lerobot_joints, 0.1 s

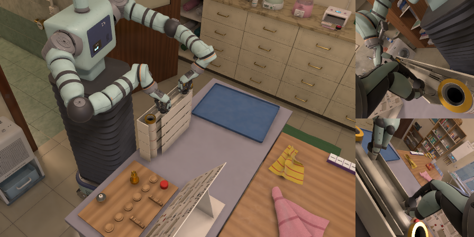R joints 57 55 -59 122 72 -101 107, 450 -152 1097, -1 0 -100, 100 -1 -1, 12, tips 12 22 104, 13 56 105, 5 37 54. L joints 74 22 -57 53 142 -108 -51, 491 13 1098, 0 0 -100, 61 80 0, 12, tips 13 -22 104, 13 -57 105, 5 -36 54. Torso joints 408. Base. Camera 821 -1034 1968, -23 68 -69, 93 36 4
{"right_j1.pos": 56.7, "right_j2.pos": 54.9, "right_j3.pos": -59.1, "right_j4.pos": 121.9, "right_j5.pos": 71.9, "right_j6.pos": -101.3, "right_j7.pos": 107.2, "right_grip.pos": 15, "right_thumb_x.pos": 12.5, "right_thumb_y.pos": 21.8, "right_thumb_z.pos": 104.1, "right_index_x.pos": 13.2, "right_index_y.pos": 55.9, "right_index_z.pos": 104.9, "right_middle_x.pos": 5.5, "right_middle_y.pos": 36.5, "right_middle_z.pos": 54.4, "left_j1.pos": 74.1, "left_j2.pos": 21.5, "left_j3.pos": -57.4, "left_j4.pos": 53.1, "left_j5.pos": 141.8, "left_j6.pos": -107.6, "left_j7.pos": -50.9, "left_grip.pos": 14, "left_thumb_x.pos": 13.0, "left_thumb_y.pos": -22.4, "left_thumb_z.pos": 104.3, "left_index_x.pos": 12.6, "left_index_y.pos": -56.7, "left_index_z.pos": 105.2, "left_middle_x.pos": 5.3, "left_middle_y.pos": -36.4, "left_middle_z.pos": 53.9, "t1.pos": 407.8, "forward.pos": 0.0, "left.pos": 0.0, "turn_left.pos": 0.0}

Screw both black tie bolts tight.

{"right_j1.pos": 61.6, "right_j2.pos": 49.8, "right_j3.pos": -63.6, "right_j4.pos": 119.8, "right_j5.pos": 80.5, "right_j6.pos": -120.8, "right_j7.pos": 136.5, "right_grip.pos": 0, "right_thumb_x.pos": 14.1, "right_thumb_y.pos": 32.6, "right_thumb_z.pos": 101.7, "right_index_x.pos": 14.4, "right_index_y.pos": 46.7, "right_index_z.pos": 102.7, "right_middle_x.pos": 5.5, "right_middle_y.pos": 37.5, "right_middle_z.pos": 53.1, "left_j1.pos": 79.3, "left_j2.pos": 13.0, "left_j3.pos": -58.1, "left_j4.pos": 36.8, "left_j5.pos": 150.3, "left_j6.pos": -126.3, "left_j7.pos": -62.2, "left_grip.pos": 0, "left_thumb_x.pos": 13.8, "left_thumb_y.pos": -31.8, "left_thumb_z.pos": 101.9, "left_index_x.pos": 14.5, "left_index_y.pos": -47.9, "left_index_z.pos": 102.3, "left_middle_x.pos": 5.3, "left_middle_y.pos": -36.9, "left_middle_z.pos": 53.3, "t1.pos": 407.8, "forward.pos": 0.0, "left.pos": 0.1, "turn_left.pos": 0.0}
